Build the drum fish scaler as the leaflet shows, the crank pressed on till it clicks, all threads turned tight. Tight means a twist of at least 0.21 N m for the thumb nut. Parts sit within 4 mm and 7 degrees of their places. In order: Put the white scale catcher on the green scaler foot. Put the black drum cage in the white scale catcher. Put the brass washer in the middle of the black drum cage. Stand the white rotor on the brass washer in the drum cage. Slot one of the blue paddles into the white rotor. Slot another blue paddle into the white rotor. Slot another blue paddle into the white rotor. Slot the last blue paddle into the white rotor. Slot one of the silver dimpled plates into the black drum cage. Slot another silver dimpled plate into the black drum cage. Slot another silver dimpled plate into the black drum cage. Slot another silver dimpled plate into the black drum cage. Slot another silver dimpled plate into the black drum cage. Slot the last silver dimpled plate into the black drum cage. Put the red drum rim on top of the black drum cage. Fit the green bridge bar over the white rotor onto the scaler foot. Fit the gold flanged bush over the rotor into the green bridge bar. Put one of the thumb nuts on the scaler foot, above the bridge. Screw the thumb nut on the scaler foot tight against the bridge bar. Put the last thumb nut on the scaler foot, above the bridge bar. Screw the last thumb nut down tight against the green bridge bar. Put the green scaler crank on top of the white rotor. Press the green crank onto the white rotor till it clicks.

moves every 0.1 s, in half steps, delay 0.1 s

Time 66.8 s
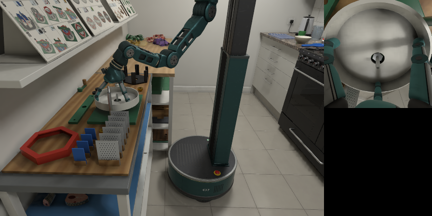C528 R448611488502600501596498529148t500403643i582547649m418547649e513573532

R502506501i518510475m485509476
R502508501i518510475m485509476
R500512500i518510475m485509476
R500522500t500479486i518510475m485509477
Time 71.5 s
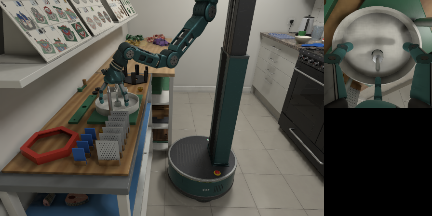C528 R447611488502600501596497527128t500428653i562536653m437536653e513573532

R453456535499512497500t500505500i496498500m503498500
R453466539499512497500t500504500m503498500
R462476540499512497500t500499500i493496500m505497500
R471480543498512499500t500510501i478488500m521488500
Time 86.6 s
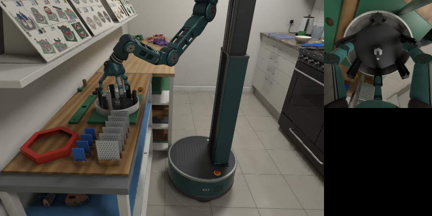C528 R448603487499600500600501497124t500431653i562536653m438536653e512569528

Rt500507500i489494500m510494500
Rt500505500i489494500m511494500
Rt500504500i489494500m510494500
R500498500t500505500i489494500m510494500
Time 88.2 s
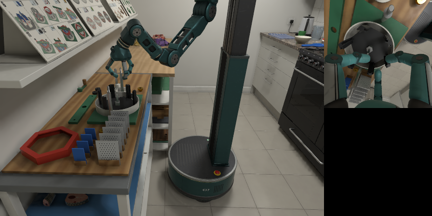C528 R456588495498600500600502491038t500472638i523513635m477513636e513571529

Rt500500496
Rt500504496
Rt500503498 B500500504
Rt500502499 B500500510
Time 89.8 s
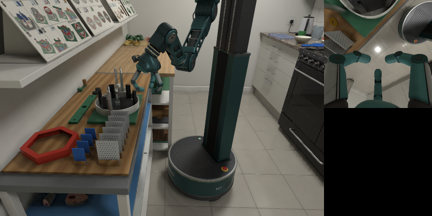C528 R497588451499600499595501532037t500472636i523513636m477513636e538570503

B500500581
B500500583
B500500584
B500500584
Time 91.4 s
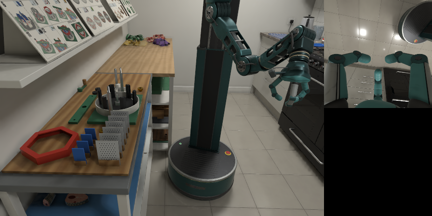C528 R627588430499600499533501594037t500473636i523513636m477513636e610570495

B500500537
B500500531
R498498500 B500500524
B500500516
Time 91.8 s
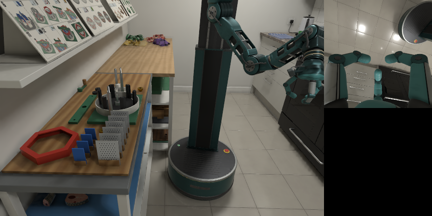C528 R641588435500600499524501597037t500473636i523513636m477513636e616570497

R496500499 B500500509
hold
hold
hold
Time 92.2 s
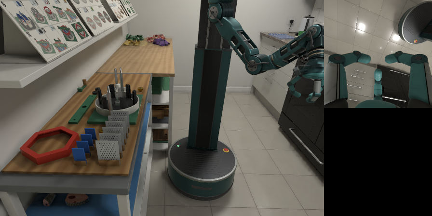C528 R645588437500600499520501598037t500473636i523513636m477513636e619571498

B501500500
B506500500
B515500500
B523500500
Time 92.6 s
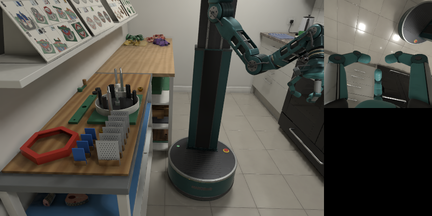C528 R645587436500600498520502598037t500473636i523513636m477513636e619571497

B530500500
B538500501
B545500501
B551500501
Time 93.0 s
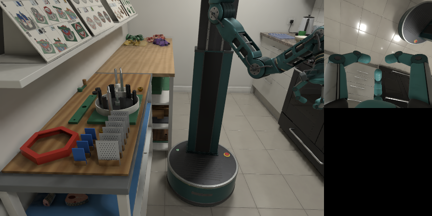C528 R643588422500600498520502598037t500473636i523513636m477513636e617571485

B556500501
B561500501
B565500501
B568500501
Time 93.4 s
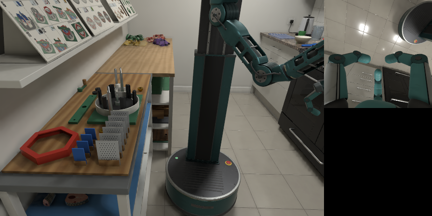C528 R640588397500600498520502598037t500473636i523513636m477513636e614571461

B570500501
B571500501
B572500501
B572500501
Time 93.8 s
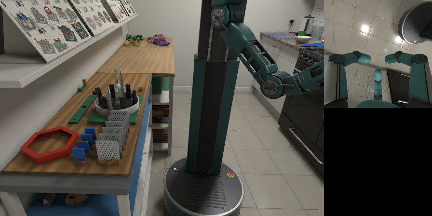C528 R636588367500600499520501598037t500473636i523513636m477513636e610571432

B569500500
B566500500
B563500501
B560500501
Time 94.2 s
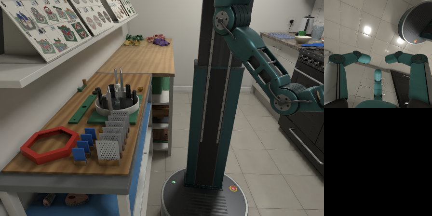C528 R632588337500600499520501598037t500473636i523513636m477513636e606571402

B554500501
B549500501
B542500501
B535500500
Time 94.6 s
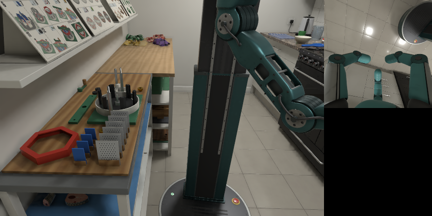C528 R629588315500600499519501598037t500473636i523513636m477513636e602571378

B527500500
B520500500
B512500500
B504500499
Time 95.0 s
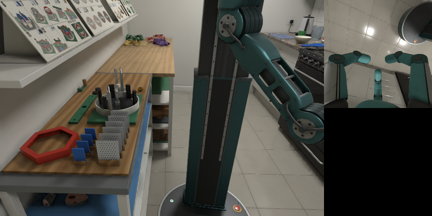C528 R628588304500600499519501598037t500473636i523513636m477513636e601570366

B500500494
B499500485
B500500474
R496500497 B500500464
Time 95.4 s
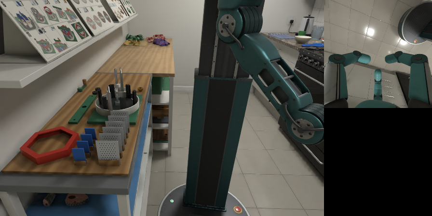C528 R624587303500600498522502598037t500473636i523513636m477513636e599570364

B500500456
R496500497 B500500448
B500500442
B500500435
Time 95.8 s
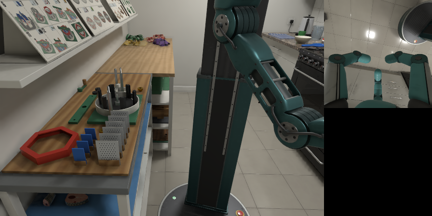C528 R604588295499600499535501593037t500473636i523513636m477513636e589571360

B500500429
R498500500 B500500425
B500500422
B500500419
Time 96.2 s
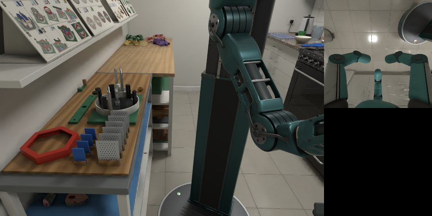C528 R572588290499600499555501584037t500473636i523513636m477513636e572570357

B500500418
B500500419
B500500420
B500500422
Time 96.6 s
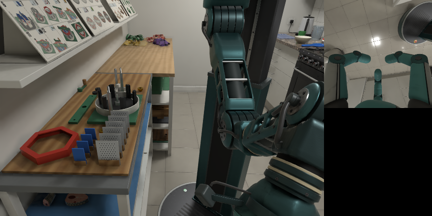C528 R536588293499600499573501568037t500473636i523513636m477513636e552571357

R500500500 B500500425
B500500430
B500500436
B500500443
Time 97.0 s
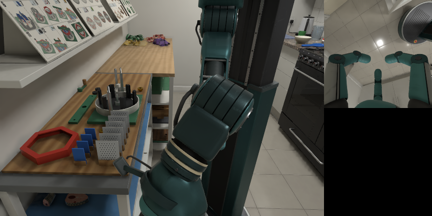C528 R504588302499600499586501550037t500473636i523513636m477513636e534571362

B500500450
R502500499 B500500459
B500500467
R503500500 B500500476
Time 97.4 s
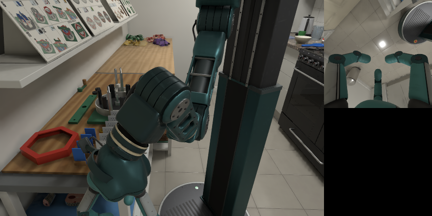C528 R486588312499600499593501538037t500473636i523513636m477513636e523571367

R503500500 B500500486
R504500498
hold
hold
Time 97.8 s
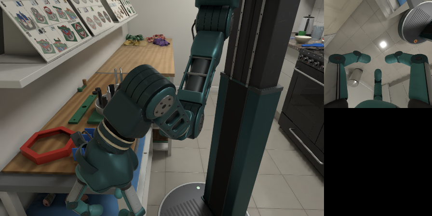C528 R482588315499600499594501534037t500473636i523513636m477513636e520571369

hold
hold
E496498
E477490
E446476
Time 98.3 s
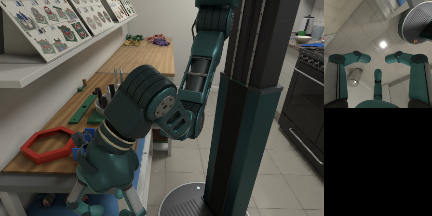C528 R482588315499600499594501534037t500473636i523513636m477513636e520571369

E411460
E386449
E376444
E385448
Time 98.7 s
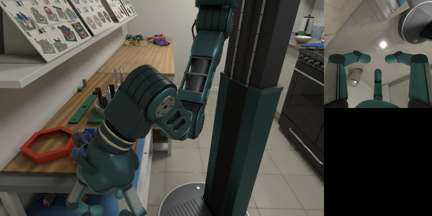C528 R482588315499600499594501534037t500473636i523513636m477513636e520571369

E410459
E446475
hold
hold
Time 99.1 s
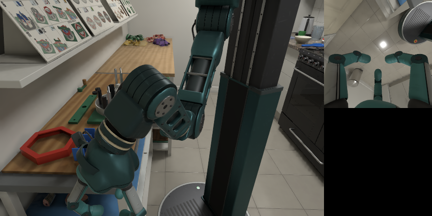C528 R482588315499600499594501534037t500473636i523513636m477513636e520571369

hold
hold
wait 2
R492502518500502500500
R481506540500506498500
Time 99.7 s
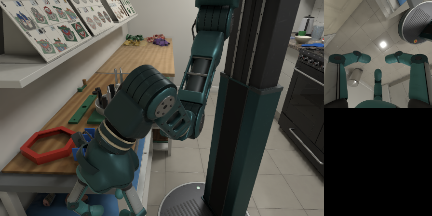C528 R482588315499600499594501534037t500473636i523513636m477513636e519571370

R471508562500510498500
R463510578500512498500
R459512589500514498500
R455512595502516498500
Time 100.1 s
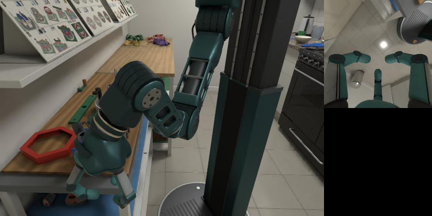C528 R476589327500600499596501528037t500473636i523513636m477513636e516576376

R455512597502516496500
R455512597502514496500
R457512597500514498500
R457512597500516498500
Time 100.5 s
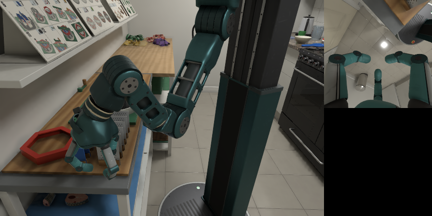C528 R467592348502600499599498517037t500473636i523513636m477513636e511582387

R457512597502516498500
R457512595502516498500
R457514597502516498500
R459514597500516498500
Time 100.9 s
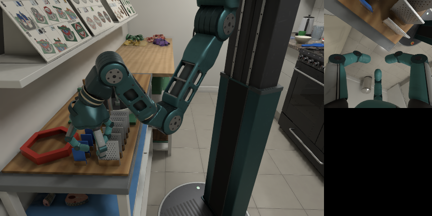C528 R457595369503600499600497505037t500473636i523513636m477513636e506586398

R459516597500516498500
R459516597500516500500
R461516597502516500500
R463516596502516498500
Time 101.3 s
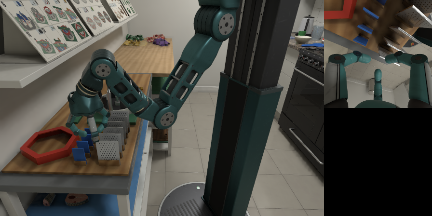C528 R448598390505600498600495493037t500473636i523513636m477513636e503588410

R465520596500516498500
R467524596500518500500
R469526594500520500500
R473528590502518500500
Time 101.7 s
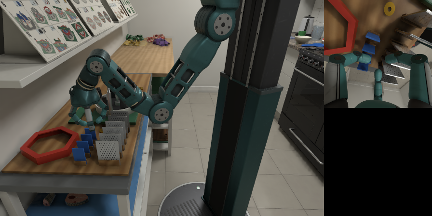C528 R440603413506600497598494479037t500473636i523513636m477513636e501590422

R481530576502518502500
R489530562502516502500
R495528548502514502500
R499530540502514502500
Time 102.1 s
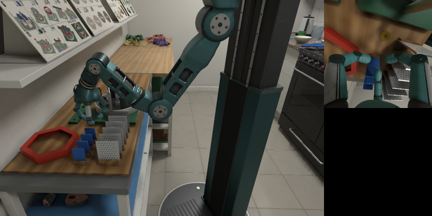C528 R436609427505600497594494468037t500473636i523513636m477513636e502591428

R504532534502514502500
R508536530502514504500
R510540522504514504500
R512542516504516504500
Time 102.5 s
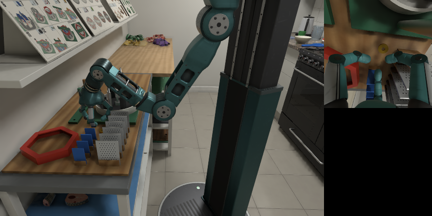C528 R437617436503600497590496457037t500473636i523513636m477513636e508594430

R512540510504514504500
R512536506504512502500
R508522502502508502500
hold
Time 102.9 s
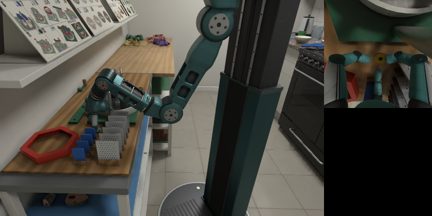C528 R440624438501600500586499449037t500473636i523513636m477513636e513596430

hold
R500500500
R500502500
R504512500
R508520500
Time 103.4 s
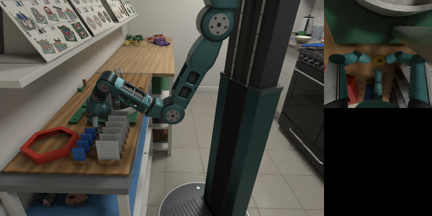C528 R440626438500600500585500448037t500473636i523513636m477513636e514597430

R506516502
hold
hold
Rt500505500i496498500m504498500
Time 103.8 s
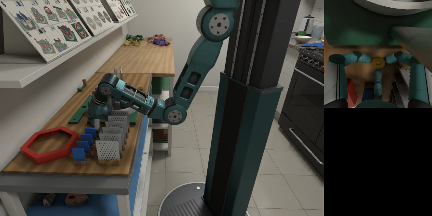C528 R441628438500600500585500448037t500473636i523513636m477513636e516597430

hold
hold
Rt500503500i496498500m504498500
Rt500503500i496498500m504498500
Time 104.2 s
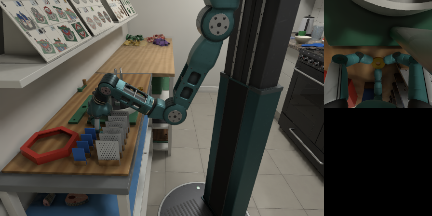C528 R441628438500600500585500448028t500478636i519511636m481511636e516598430

hold
Rt500499500i499500500m501500500
Rt500501499i497498498m503498498
Rt500501498i496498497m504498497
Rt500503499i495497498m505497498
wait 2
R498494500
R494484502500502500500
